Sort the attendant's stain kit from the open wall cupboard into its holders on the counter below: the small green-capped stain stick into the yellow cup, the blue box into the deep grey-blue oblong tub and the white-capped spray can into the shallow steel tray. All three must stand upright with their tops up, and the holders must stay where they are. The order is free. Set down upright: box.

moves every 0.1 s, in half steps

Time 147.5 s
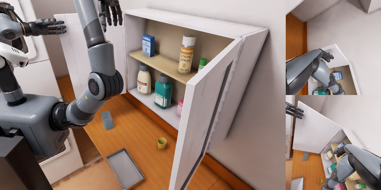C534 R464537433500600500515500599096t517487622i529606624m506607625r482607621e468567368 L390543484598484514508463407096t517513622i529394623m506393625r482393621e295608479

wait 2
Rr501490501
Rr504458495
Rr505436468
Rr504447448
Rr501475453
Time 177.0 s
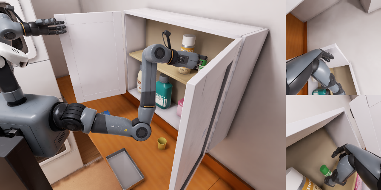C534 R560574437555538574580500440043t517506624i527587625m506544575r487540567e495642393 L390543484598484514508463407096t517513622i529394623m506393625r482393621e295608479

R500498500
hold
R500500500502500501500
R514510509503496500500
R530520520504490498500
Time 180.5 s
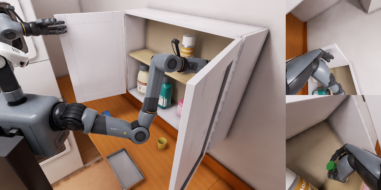C534 R566581437544535583588500453015t515523623i525566625m506544564r487541557e493648394 L390543484598484514508463407096t517513622i529394623m506393625r482393621e295608479

R451496411500496500500t504514497m500501499r500502499e492520478
R451500411498496499500
R453510415498494499500
R458534425499494502500
R465562435499492502500
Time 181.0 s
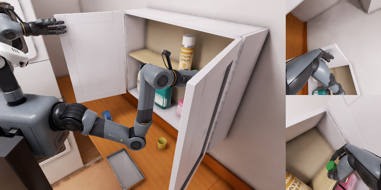C534 R554585415540535585590500457015t515523623i525566625m506545563r486543556e490655390 L390543484598484514508463407096t517513622i529394623m506393625r482393621e295608479

R471586453499488502500e457570499
R477600468500486500500e445578501
R481606482500486500500e437576508
R482606493500482500500
R482606500500480500500
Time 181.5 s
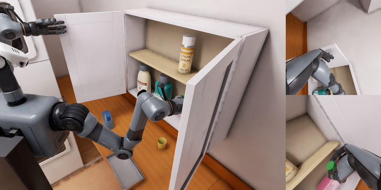C534 R548613409528534590595500470015t515523623i525566625m506545563r486543556e474675392 L390543484598484514508463407096t517513622i529394623m506393625r482393621e295608479

R481608505499478502500
R481608508499478502500
R482606509500478500500
R482606509500478500500
R482606509500478500500
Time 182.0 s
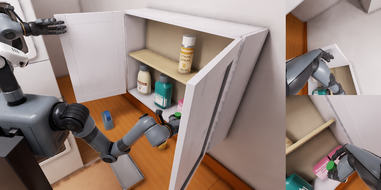C534 R542642411509535593600500490015t515523623i525566625m506545563r486543556e455688396 L390543484598484514508463407096t517513622i529394623m506393625r482393621e295608479

R482606509500478500500
R481608510500478500500
R481606510500478500500
R481608510500478500500t505515497
R483606514500480500500
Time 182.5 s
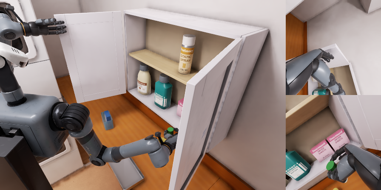C534 R536672414490534593599500511016t516523623i525566625m506545563r486543556e441692395 L390543484598484514508463407096t517513622i529394623m506393625r482393621e295608479

R485606519497480500500e476506498
R487602528497480500500e485502503
R490600541500482500500
R494592555500484500500
R498584566500488500500
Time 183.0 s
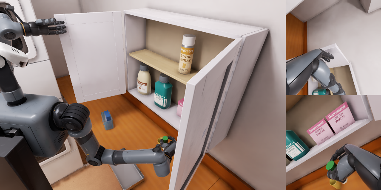C534 R533699425474535590596500528016t517523624i525566625m506545563r486543556e436693395 L390543484598484514508463407096t517513622i529394623m506393625r482393621e295608479

R502574579500492500500
R506564588499494502500
R510552596497496500500e511494540
R514544599498498499500e513492544
R514540599e514490540
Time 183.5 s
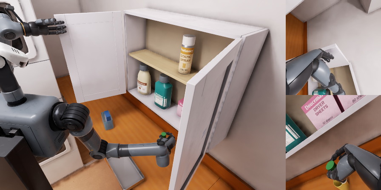C534 R535715450469534589594500533016t517523624i525566625m506545563r486543556e438692404 L390543484598484514508463407096t517513622i529394623m506393625r482393621e295608479

R512538593e515488535
R510530573e514490530
R508520553500500500500
R503512528t502515497
R501504508
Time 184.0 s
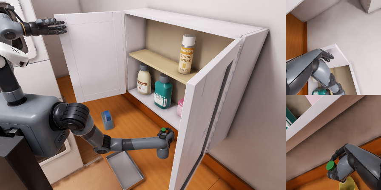C534 R537721465469534588594500534016t516523623i525566625m506545563r486543556e442689411 L390543484598484514508463407096t517513622i529394623m506393625r482393621e295608479

hold
hold
hold
hold
R492518491496500502500
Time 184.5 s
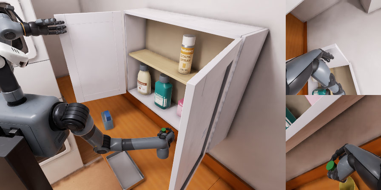C534 R537721465469535588594500533015t516523623i525566625m506545563r486543556e442689411 L390543484598484514508463407096t517513622i529394623m506393625r482393621e295608479

R487540484493500505500
R494558492490500510500
R505568504487500510500
R506568508489500507500
R505560504
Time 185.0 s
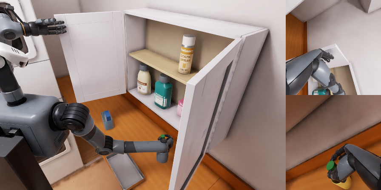C534 R536738464466540585594509533015t516523623i525566625m506545563r486543556e445689408 L390543484598484514508463407096t517513622i529394623m506393625r482393621e295608479

R502542501
R500526500t503511498i499489497
R498512499t501504499i500496499
Rt500499500i500501500
Rt500499500i500501500
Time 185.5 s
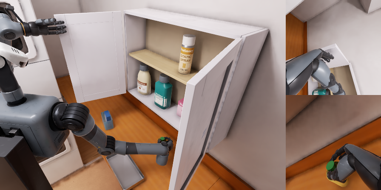C534 R536743464466540585594509533018t515522623i525567625m506545563r486543556e448688407 L390543484598484514508463407096t517513622i529394623m506393625r482393621e295608479

Rt500498500i500502500
Rt500498500i500502500
Rt501495500i501506500m500500502r500499502
Rt501494500i501508500m500499505r500499505
Rm500498507r500499505
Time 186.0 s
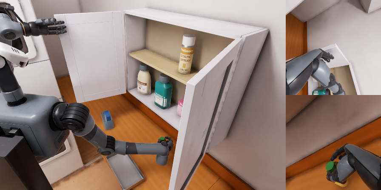C534 R536743464466541585594509533026t516517624i526574625m506544567r487542559e448688407 L390543484598484514508463407096t517513622i529394623m506393625r482393621e295608479

Rt501498500m500499508r500499505
Rm500500506r500499505
Rm500501504r500499505
hold
Rm500500501
Rm500500501
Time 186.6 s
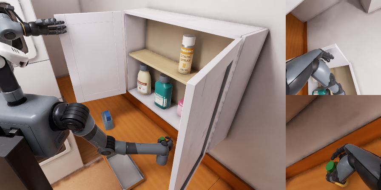C534 R536743464466541585594509533028t517515624i526577625m506544575r487541566e448688408 L390543484598484514508463407096t517513622i529394623m506393625r482393621e295608479

hold
hold
R507476485t500495500i500506500
R512454466t500489500i501511500
R517446447t500484500i501516500e493504489
R518448434502502501500t500482500i502517500
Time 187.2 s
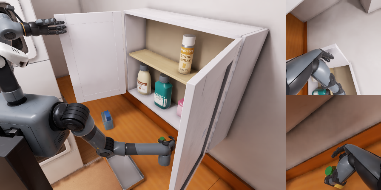C534 R539734456467541585594509532047t517503624i527590625m506544575r487541566e447689406 L390543484598484514508463407096t517513622i529394623m506393625r482393621e295608479

R510440428504502501500t500484499i501516499
R497432428506502499500
R486424429508504499500t500495499
R478420433510506500500
R475416433510506500500
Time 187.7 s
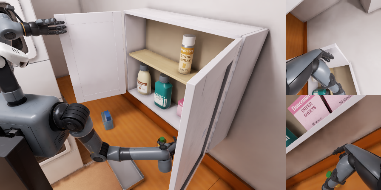C534 R537714437471536589596507528067t517490623i529603624m506544575r487541566e440692400 L390543484598484514508463407096t517513622i529394623m506393625r482393621e295608479

R475416433510506500500e475506490
R475418433512506502500
R476420434512506502500
R478418433510506500500
R476418431510506500500
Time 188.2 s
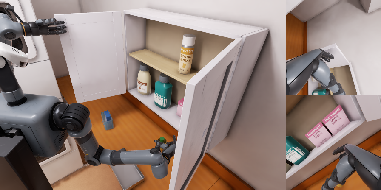C534 R531691418478528593597506521067t516490623i529603624m506544575r487541566e434694396 L390543484598484514508463407096t517513622i529394623m506393625r482393621e295608479

R475418433512506502500e498500483
R476418431510506500500e504500483
R478416433511506499500e508500478
R478418435511506499500e510500475
R478416435510506500500e516498471
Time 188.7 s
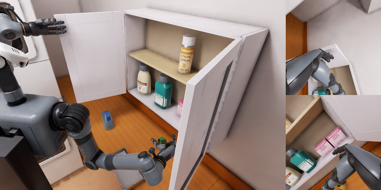C534 R525669400484519597599504515067t516490623i529603624m506544575r487541566e435694390 L390543484598484514508463407096t517513622i529394623m506393625r482393621e295608479

R480412439509506502500e521496471
R485406452507506501500
R491400467504508498500
R502396488501508498500
R511396509497508500500e553484479
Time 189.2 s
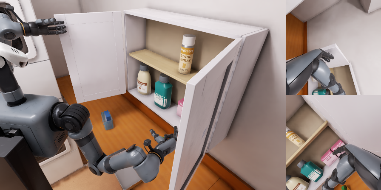C534 R523642391492516598600504508067t516490623i529603624m506544575r487541566e443692382 L390542484598484514508463407096t517513622i529394623m506393625r482393621e295608479

R519400531494508501500e561478483
R526404547493508499500e562474484
R530410558490508500500e565470484
R532414562488508498500
R531416564488508498500
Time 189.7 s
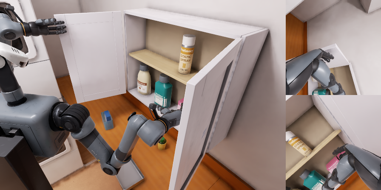C534 R531617405499525597600504500067t516490623i529603624m506544575r487541566e461684377 L390543484598484514508463407096t517513622i529394623m506393625r482393621e295608479

R531418564488508498500
R532416565488508498500
R532416565490508500500
R532418565490508500500
R534418566488508498500
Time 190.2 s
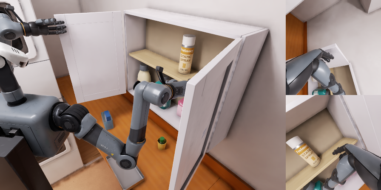C534 R540595423505536593600503494067t516490623i529603624m506544575r487541566e481665373 L390543484598484514508463407096t517513622i529394623m506393625r482393621e295608479

R532416565488508498500
R532416565488508498500
R532420562490508500500
R530426558491508498500
R523440545494506498500
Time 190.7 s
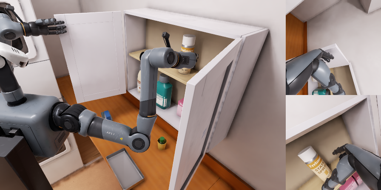C534 R548574440511546588599501487067t516490623i529603624m506544575r487541566e494639375 L390543484598484514508463407096t517513622i529394623m506393625r482393621e295608479

R517458530496504499500
R510478513
R503492503
hold
hold
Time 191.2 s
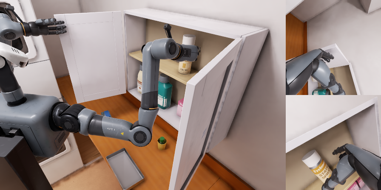C534 R550569442512547588599500486067t516490623i529603624m506544575r487541566e496632377 L390543484598484514508463407096t517513622i529394623m506393625r482393621e295608479

hold
hold
Rt500499500i500501500m500501509
Ri500502499m500512531
Rt500498499i500503499m500540546
Rm500553539
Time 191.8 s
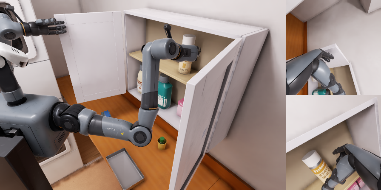C534 R550570442512547588599500486080t516489622i529605624m506565615r487541566e496632377 L390543484598484514508463407096t517513622i529394623m506393625r482393621e295608479

Rm500550520
Rm500530504
Rm500514499
hold
hold
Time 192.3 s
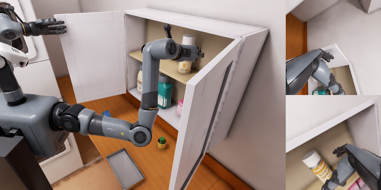C534 R550570442512547588599500486096t516488622i529606623m506607624r487541566e496632377 L390543484598484514508463407096t517513622i529394623m506393625r482393621e295608479

hold
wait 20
R506510521500502500500t501503501i500497501m500496500
R515520541t501502501m500497500
R522526555500502500500i500498501
R522528559501502498500e500498497
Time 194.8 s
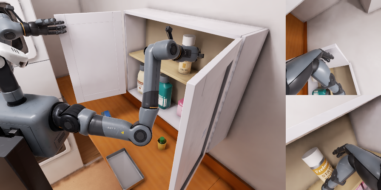C534 R553574451514547587599500485096t517489622i529604624m506604624r487541566e496632377 L390543484598484514508463407096t517513622i529394623m506393625r482393621e295608479

R515526554501502498500
R510522542t500507501i500495500m500496500
R506518533m500494500
R505516532i499495500m500494500
R504514529t500505501m500498501
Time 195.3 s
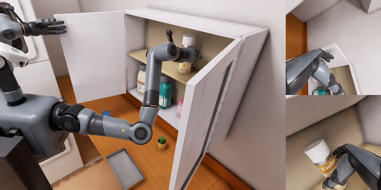C534 R556580462514546587599500484085t517496624i528598624m506598624r487541566e496631378 L390543484598484514508463407096t517513622i529394623m506393625r482393621e295608479

R504514527t499500500i500498500m500498500
R503508515m500499500
hold
hold
Rt500502500i500496500m500497500
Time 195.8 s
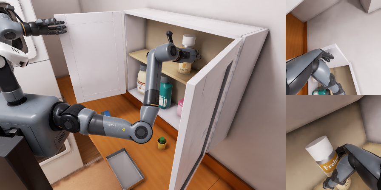C534 R556581465514546588599500484084t517496624i528596624m506597624r487541566e496631378 L390543484598484514508463407096t517513622i529394623m506393625r482393621e295608479

R498500499t500508500i499491500m500491500
Rt500512500i499487500m500488500
Rt500511500i499487500m500488500
Rt500511500i499494500m500494500
Rt500501500i500498500m500499500
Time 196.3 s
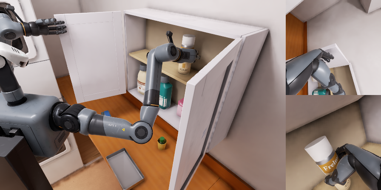C534 R556581465514546588599500484060t517508624i527584625m506585624r487541566e496631378 L390543484598484514508463407096t517513622i529394623m506393625r482393621e295608479

Rt501516499i500493500m500494499r500500498
Rt502530496i499485499m500486498r500500497
Rt503538492i499481498m500482496
Rr500500497
Rt503539490i498477496m500479495r500500497
hold
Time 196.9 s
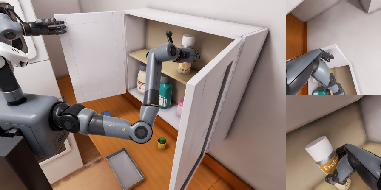C534 R556581465514546588599500484056t516511624i527583625m506584624r487541562e496631378 L390543484598484514508463407096t517513622i529394623m506393625r482393621e295608479

Rt503536492i498478497m500480496r500500497
R497498497i498479497
R484490492t504538491i498478497r500501497
R463480485500498500500t504539490m500480495
R435480478500494500500m500479495r500501498
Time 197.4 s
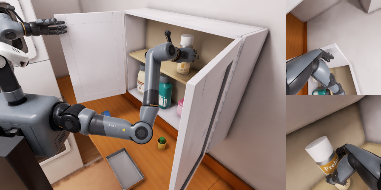C534 R553580464514546588599500484056t515510624i527582625m506584624r487542558e496632378 L391543484598484514508463407096t517513622i529394623m506393625r482393621e295608479

R412486472500492500500r500501498e495520488
R402488469500490500500e493526486
R402490469500488500500e494526492
R405496471500482500500e494526498
R411506473498476499500t507540490e493532499
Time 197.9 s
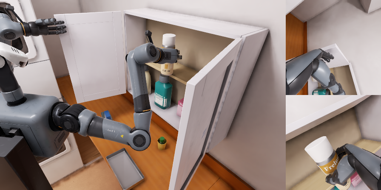C534 R528578456505546589600500495056t515510623i527582625m506584624r486543556e494639376 L390543484598484514508463407096t517513622i529394623m506393625r482393621e295608479

R430526484498468499500e487546500
R450548495500462500500
R459572505500460500500
R464588512500460500500
R463596516500460500500
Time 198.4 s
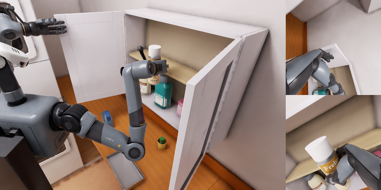C534 R513594455476546585596500527056t516510624i527582625m506583625r486543556e487657376 L390543484598484514508463407096t517513622i529394623m506393625r482393621e295608479

R462598518500460500500
R462600518499462502500
R463598516499462502500e444560490
R463600516500462500500e443550487
R465600518500462500500
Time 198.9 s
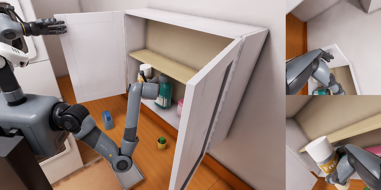C534 R502621460447546571580500559056t516510624i527582625m506583625r486543556e472675374 L390543484598484514508463407096t517513622i529394623m506393625r482393621e295608479

R464602519500462500500
R465600518500462500500
R465602515498462499500
R464600509498466499500
R464600499500470500500
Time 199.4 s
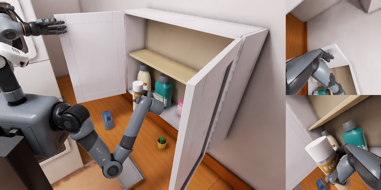C534 R491650464426546549555500584056t516510624i527582625m506583625r486543556e459683373 L390543484598484514508463407096t517513622i529394623m506393625r482393621e295608479

R465602489500472500500
R468600479500476500500
R471598469498478499500
R473596460498482499500
R475594451500488500500
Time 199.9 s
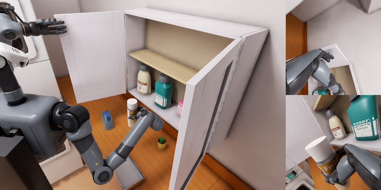C534 R482678457417546531535500594056t516510624i527582625m506583624r486543556e448687367 L390543484598484514508463407096t517513622i529394623m506393625r482393621e295608479

R477590443500492500500
R479586437498494499500e461490450
R481586435e476476434
R482584434500496500500e482470434
R482584431500496500500e488468439
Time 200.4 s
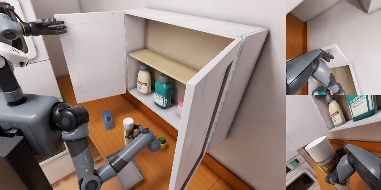C534 R477702440415546527530500595056t516510624i527582625m506583625r486543556e438683353 L390543484598484514508463407096t517513622i529394623m506393625r482393621e295608479

R482584434500496500500e484476456
R482582436e489480466
R483576442500496500500e496480471
R487560450t507540490e500486482
R491540464
